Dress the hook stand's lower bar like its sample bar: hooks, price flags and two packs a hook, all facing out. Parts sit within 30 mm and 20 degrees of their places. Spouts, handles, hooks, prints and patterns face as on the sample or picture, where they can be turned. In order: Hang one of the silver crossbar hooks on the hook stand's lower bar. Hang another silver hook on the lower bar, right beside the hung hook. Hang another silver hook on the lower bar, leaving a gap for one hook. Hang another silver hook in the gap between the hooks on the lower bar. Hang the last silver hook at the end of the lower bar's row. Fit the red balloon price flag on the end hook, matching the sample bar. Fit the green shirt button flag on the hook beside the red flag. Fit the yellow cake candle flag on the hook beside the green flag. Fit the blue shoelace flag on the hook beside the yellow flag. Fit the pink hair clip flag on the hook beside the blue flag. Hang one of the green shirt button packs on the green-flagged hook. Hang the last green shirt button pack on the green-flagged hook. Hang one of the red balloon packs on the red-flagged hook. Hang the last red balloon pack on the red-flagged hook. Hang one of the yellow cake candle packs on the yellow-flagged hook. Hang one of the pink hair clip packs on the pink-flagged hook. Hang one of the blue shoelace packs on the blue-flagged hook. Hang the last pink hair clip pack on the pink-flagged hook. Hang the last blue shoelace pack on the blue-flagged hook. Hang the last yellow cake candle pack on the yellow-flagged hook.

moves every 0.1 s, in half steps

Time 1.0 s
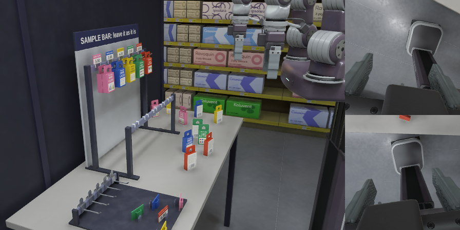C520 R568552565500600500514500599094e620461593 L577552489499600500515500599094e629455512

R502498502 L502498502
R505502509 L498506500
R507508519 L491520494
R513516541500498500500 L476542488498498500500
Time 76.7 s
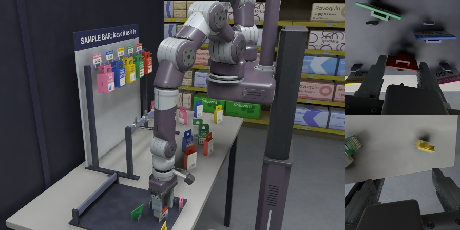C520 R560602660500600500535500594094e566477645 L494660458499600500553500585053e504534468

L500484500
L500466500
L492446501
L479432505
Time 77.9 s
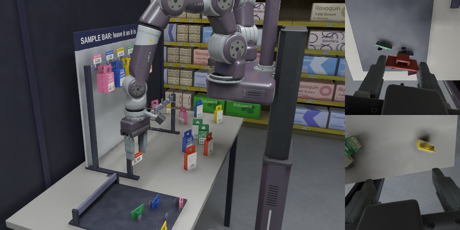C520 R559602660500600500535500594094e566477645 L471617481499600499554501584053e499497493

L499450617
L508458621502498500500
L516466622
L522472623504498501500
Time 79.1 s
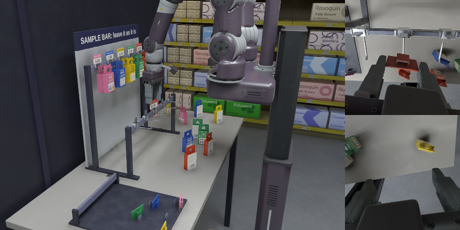C520 R560602660500600500535500594094e566477645 L482597560497600500550501587053e514481538

L528480624504496499500
L528484624504496499500
L528490622504494499500
L530496623504492499500
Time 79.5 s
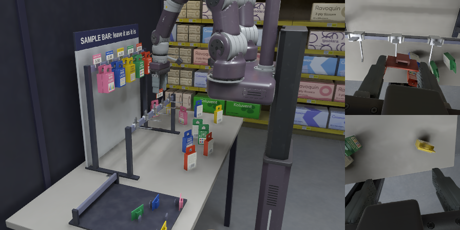C520 R560602660500600500535500594094e566477645 L488593587498600501547500588053e517483551

L534502623504490499500
L534508621504490501500
L534512613504490501500
L532512601504488501500
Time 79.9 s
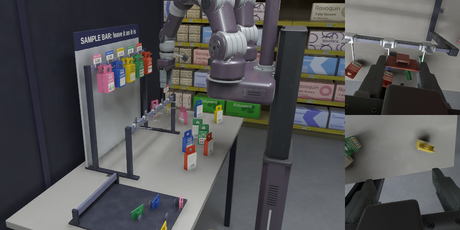C520 R560602660500600500535500594094e566477645 L495595613498600502540500592053e520492566

L525510571502490500500
L515508543502494502500
L507504519
hold
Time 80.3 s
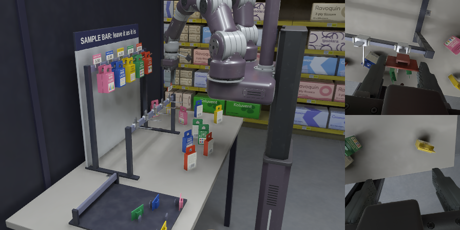C520 R560602660500600500535500594094e566477645 L499597624496600502535500594053e522497572

hold
hold
hold
L502498498
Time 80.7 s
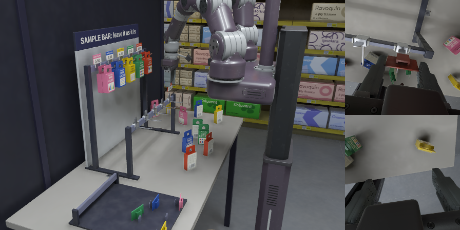C520 R560602660500600500535500594094e566477645 L499597624496600502535499594053e522497572

L503498496
L503496494
hold
hold
hold
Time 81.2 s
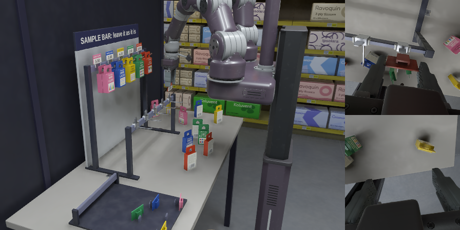C520 R560602660500600500535500594094e566477645 L499597624496600502535499594053e522497572

L503508496502502500500
L505516495
L505518495
L503516496502500500500
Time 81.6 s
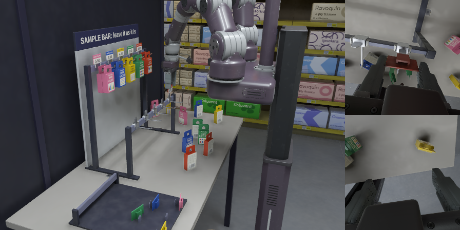C520 R560602660500600500535500594094e566477645 L499599624496600503536499593053e522498572

L501516496
L500516498
L500520498
L501524496
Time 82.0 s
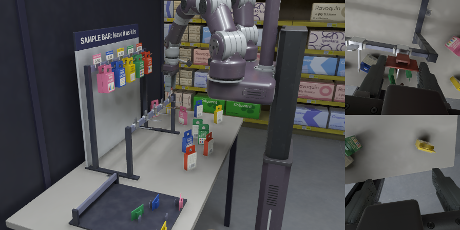C520 R560602660500600500535500594094e566477645 L499603624496600504536498593053e521501573

L501526496
L501524496
L503520496
L503522496
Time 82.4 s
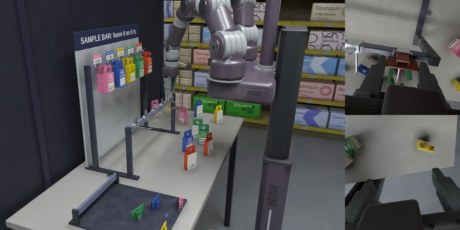C520 R560602660500600500535500594094e566477645 L499607624496600504536498593053e521503575

hold
hold
hold
L501518494
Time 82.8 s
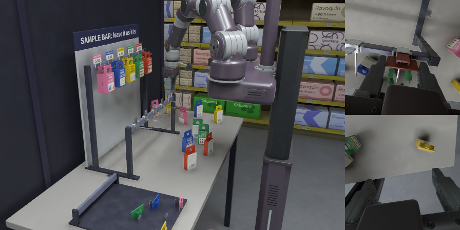C520 R560602660500600500535500594094e566477645 L499607624495600504536498593053e521503575

L501512494
L501506494
L501502494
L501500494
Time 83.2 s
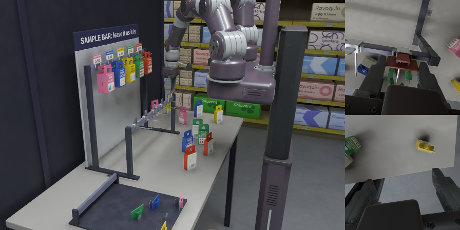C520 R560602660500600500535500594094e566477645 L499607624496600504536498593053e521503574

L501500496500500500513
hold
hold
hold
L503496496
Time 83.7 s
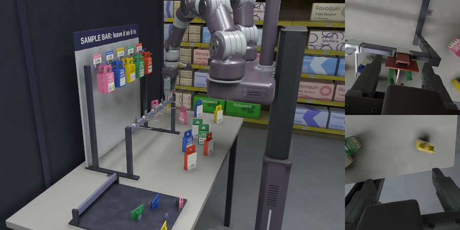C520 R560602660500600500535500594094e566477645 L499607624496600504536498593066e521503574

L503486496
L501472492500498498500
L497464479501488496500
L492462460501474496500
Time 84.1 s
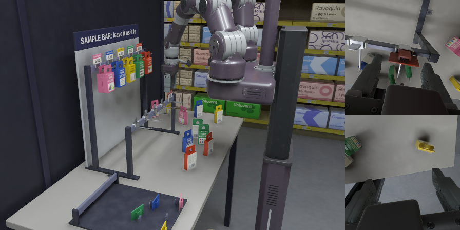C520 R560602660500600500535500594094e566477645 L499602622497600504532497595066e521499572

L487456433501456496500
L482452412499442496500
L481456393498430498500
L481464381496422497503
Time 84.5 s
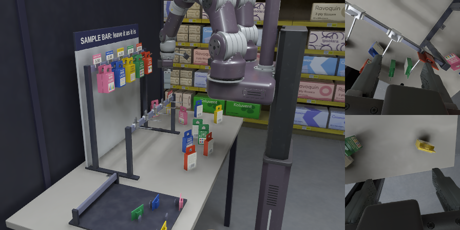C520 R560602660500600500535500594094e566477645 L495593605499600503492496600066e520487560

L480478375496418497500
L481494371496416497500
L485512372496418497500
L485526374496418497500
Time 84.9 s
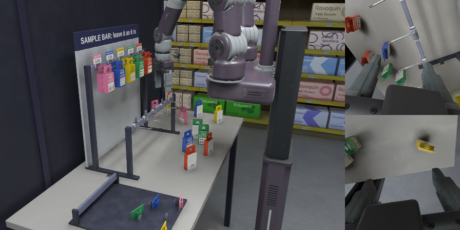C520 R560602660500600500535500594094e566477645 L491591578500600502436498577069e519479545

L486538378496422499500
L486544380498426500500
L486548380498432500500
L485550382498436500500
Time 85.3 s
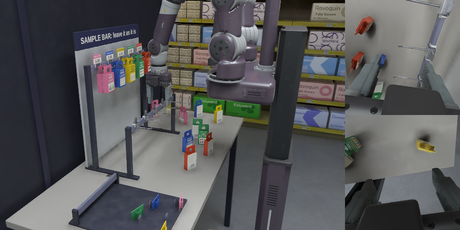C520 R560602660500600500535500594094e566477645 L487601552501600501405500531069e513481535

L487554382498442502500
L485556384498446502500
L485558386498450502500
L484562388498454502500
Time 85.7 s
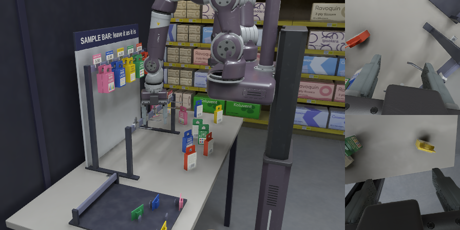C520 R560602660500600500535500594094e566477645 L483613528501600501400501490069e503489523

L486564390498460502500
L486564390498462500500
L486564390498464500500
L484566388498464502500
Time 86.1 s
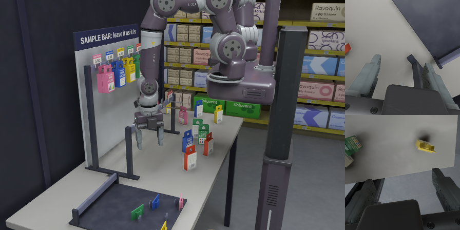C520 R559602660500600500535500594094e566477645 L480627505501600502408502462069e494502506

L484566390496464501500
L486566390496464501500
L486566390498466502500
L484564392498466502500
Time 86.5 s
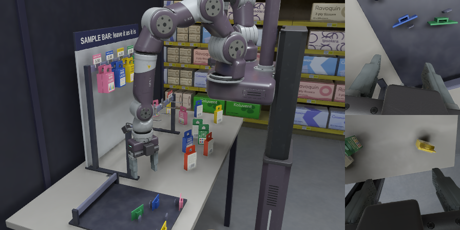C520 R559602660500600500535500594094e566477645 L476641481501600501421501439069e491516487

L486560400498468502500
L488552413498472502500
L492536438496480501500
L494522461496488501500
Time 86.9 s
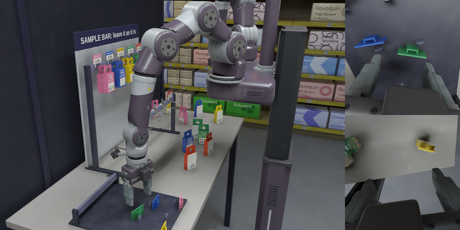C520 R559601660500600500535500594094e566477645 L473652463500600501435501424069e492529475

L497510481498494500500
hold
hold
Re500500502 L502498500e513504508
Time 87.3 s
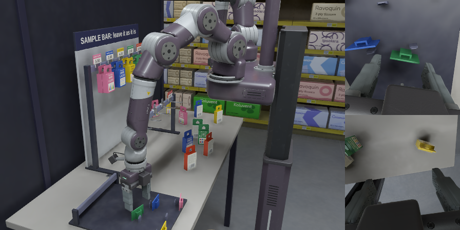C520 R559602660500600500535500594094e566477645 L473654461501600500437501422069e492531474

hold
hold
hold
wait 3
L500500502
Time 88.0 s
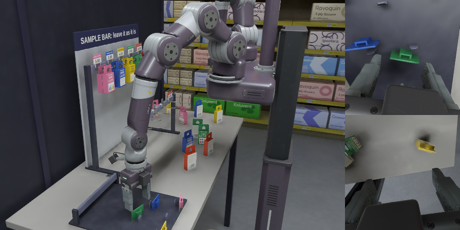C520 R559602660500600500535500594094e566477645 L473654461501600500437501422069e494532475

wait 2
L502498500
hold
L500504498500500502500
L501514494
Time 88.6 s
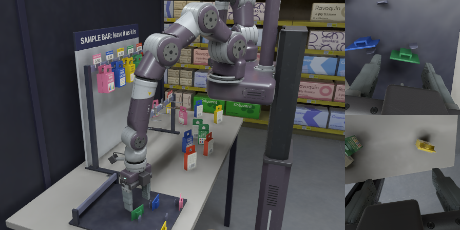C520 R559602660500600500535500594094e566477645 L472654461500600500437500422069e494532475

L501522492500500502491
L501526496
L500520498
hold
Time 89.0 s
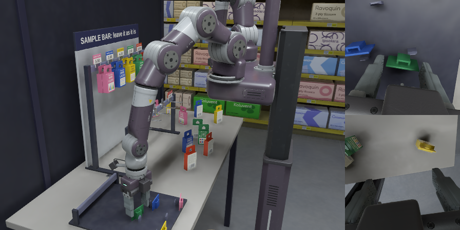C520 R559602660500600500535500594094e566477645 L472660460500600500437500422060e494538474

hold
L502498500500500500460
L502498500500500500460
L502500500500500500490
L502500500500500500490
L502500500500500500490
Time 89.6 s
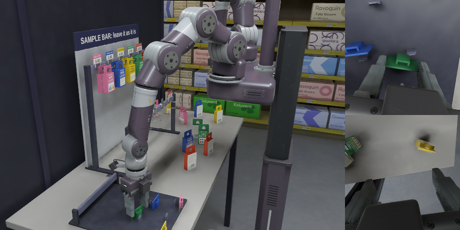C520 R560602660500600500535500594094e566477645 L472660460499600500437500422053e494538474

hold
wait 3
L502484500
L502468502
L502450512500504500500
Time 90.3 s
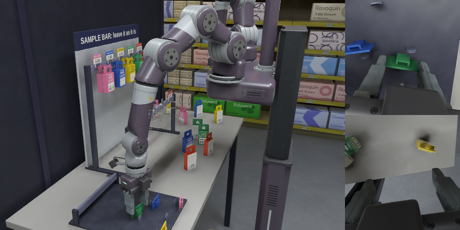C520 R559602660500600500535500594094e566477645 L472656460499600500437499422053e494534475

L506438527500512500500
L510434552500524500500
L515434580500536498500
L519434594500542498500
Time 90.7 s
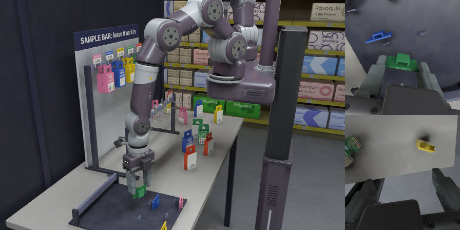C520 R560602660500600500535500594094e566477645 L474643470499600499425499434053e494520482

L518432600502544498500
L518430600502546498500
L520430601502546498500
L520430601502544498500
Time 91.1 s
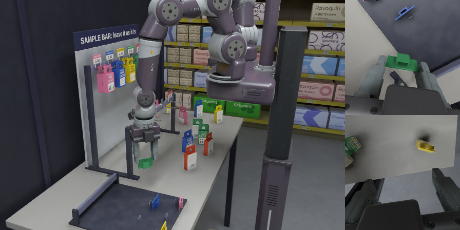C520 R559602660500600500535500594094e566477645 L478628492499600499407499462053e496504498

L520430601502546498500
L517432602502548498500
L517434602502548498500
L517436604502552498500
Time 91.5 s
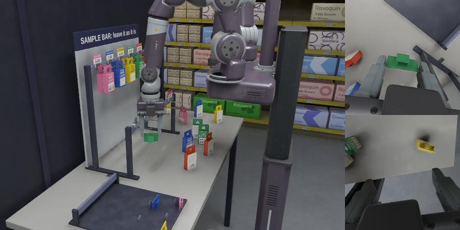C520 R560602660500600500535500594094e566477645 L482613514499600499400499496053e503490514

L514440608502556498500
L512446609502560498500
L511450613502564498500
L509456615502568498500
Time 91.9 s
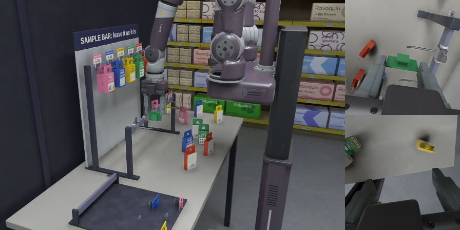C520 R560602660500600500535500594094e566477645 L484601538499600498408500540053e513481528

L507462617502572498500
L504468620502578498500
L504474622504580499500
L508484623504582499500
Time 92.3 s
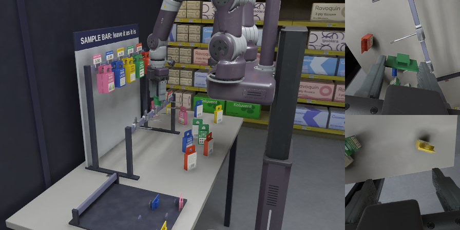C520 R560602660500600500535500594094e566477645 L486594564499600499444500583053e516480539

L512492622502586500500
L514500620502584500500
L515508614502580500500
L516514598502572500500
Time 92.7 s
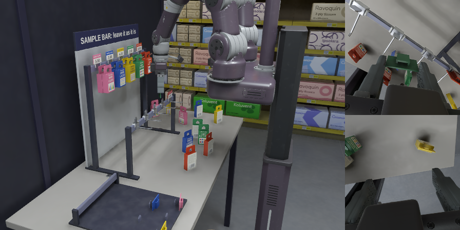C520 R560602660500600500535500594094e566477645 L489594589498600499502501600053e517485553

L515514578504558501500
L511510553504540503500
L507508530502524502500
L504504513500512500500
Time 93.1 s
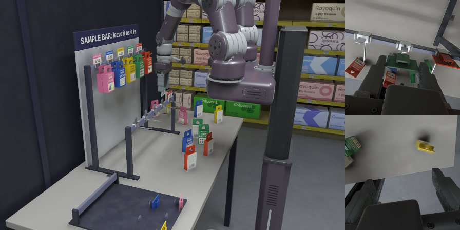C520 R560602660500600500535500594094e566477645 L491597602497600501533500594053e518490561

hold
hold
hold
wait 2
L501496494
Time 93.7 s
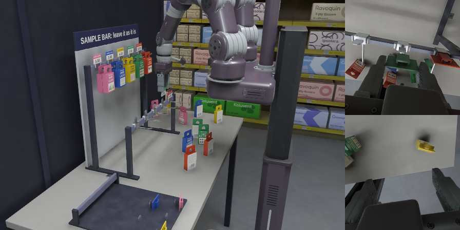C520 R560602660500600500535500594094e566477645 L491597603498600501535500594053e518490561

hold
hold
hold
hold
L502508498502500502500
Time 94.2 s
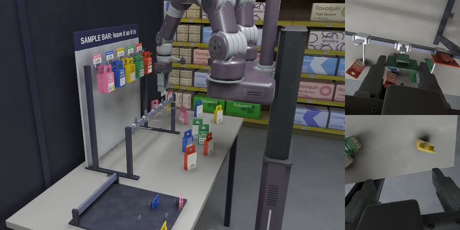C520 R560602660500600500535500594094e566477645 L491597602498600501535500594053e518490561

L503514496504502503500
L503516496504502503500
L501516496
L501518496
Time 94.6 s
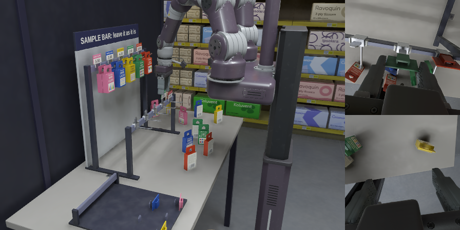C520 R560602660500600500535500594094e566477645 L491601602496600502536499593053e518492562

L500518498502500500500
L500520498
L500524498
L501524496
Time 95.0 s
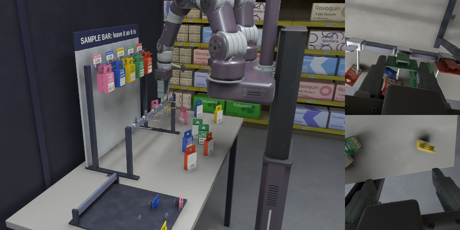C520 R560602660500600500535500594094e566477645 L491605602496600503536499593053e516495563

L501522496
L503520496
L503524496
hold
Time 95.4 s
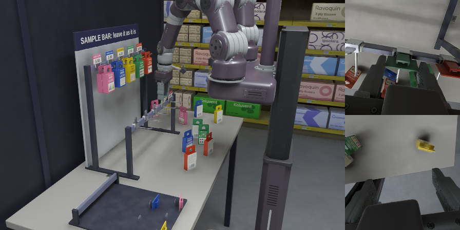C520 R560602660500600500535500594094e566477645 L491607603495600504536499593053e516496564

L503524496
hold
hold
L503516496
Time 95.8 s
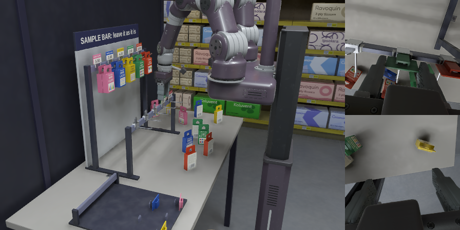C520 R560602660500600500535500594094e566477645 L491607603495600503536499593053e516496564

L503512496
L503506496
L503502496
hold
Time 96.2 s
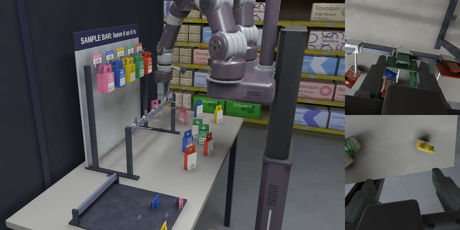C520 R560602660500600500535500594094e566477645 L491607603496600503536499593053e516496564

L503500496500500500513
hold
hold
hold
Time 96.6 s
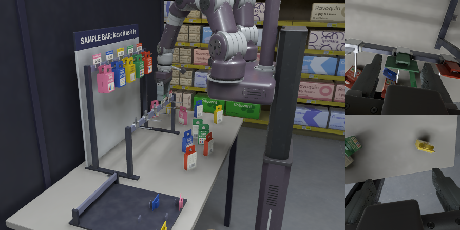C520 R560602660500600500535500594094e566477645 L491607603495600503536499593066e516496564

L501496496
L501486496500498498500
L503474492500496498500
L506468479502484498500
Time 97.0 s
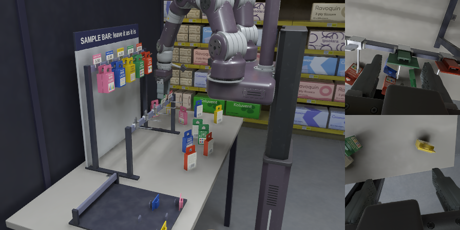C520 R559602660500600500535500594094e566477645 L491604602496600503533498594066e516494563

L509466461503466496500
L513462437501446496500
L514454419499430496500
L515452399499414496500
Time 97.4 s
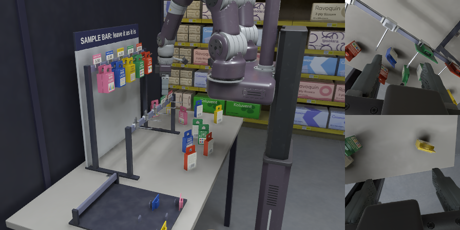C520 R560602660500600500535500594094e566477645 L493595587498600503489497599066e519484553

L517456385499406496500
L515474377498406498500
L509494372496408497503
L503516375496414497500e490486454
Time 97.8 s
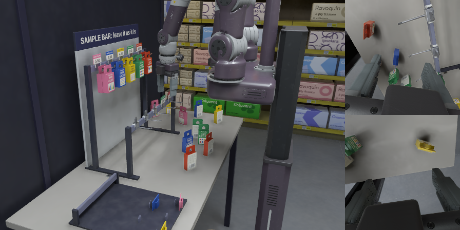C520 R560602660500600500535500594094e566477645 L496591561499600502428498569069e523475537

Re501502496 L498534378496422497500e471498465
Re501502494 L495548382498430498500e464514463
L495556384498436500500
L495558386498440500500
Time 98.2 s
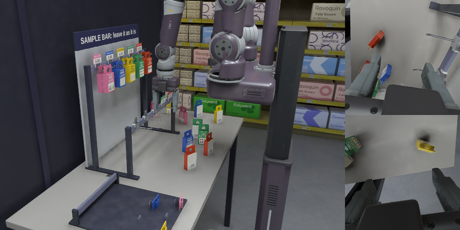C520 R560602660500600500535500594094e566477645 L494602536500600501403500524069e516478528

L497560386498442500500
L497560386498444502500
L499560384498446502500
L501560385498448500500
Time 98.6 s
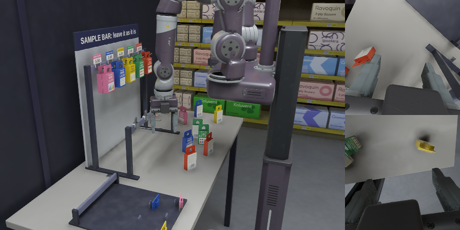C520 R559602660500600500535500594094e566477645 L493615512500600501401500483069e507488514

L503562385498448502500
L505564385498450502500
L507564388500452502500
L504564389500452502500
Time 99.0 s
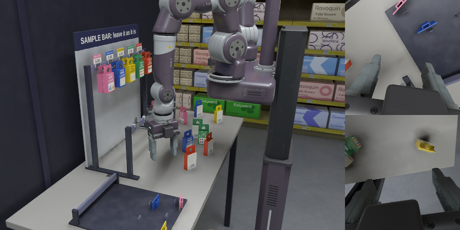C520 R560602660500600500535500594094e566477645 L493628487500600501415501448069e504501494

L506562390500452502500
L509562388498452502500
L507562386498452500500
L507562388498452500500
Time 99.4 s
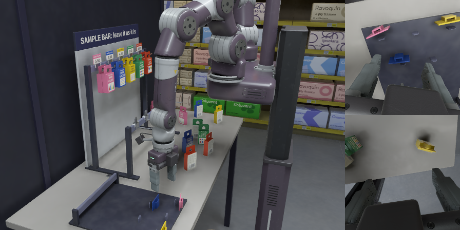C520 R560602660500600500535500594094e566477645 L494641463500600502439501421069e505514475

L506560390496452499500
L505554399496456499500
L504546414498462500500
L502532438498474500500
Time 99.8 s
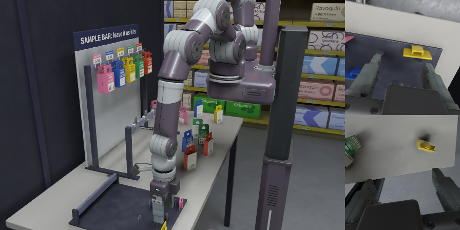C520 R560601660500600500535500594094e566477645 L495652443500600502466502406069e508528461

L502518462496484499500
L501508482496492501500
L501502494
hold
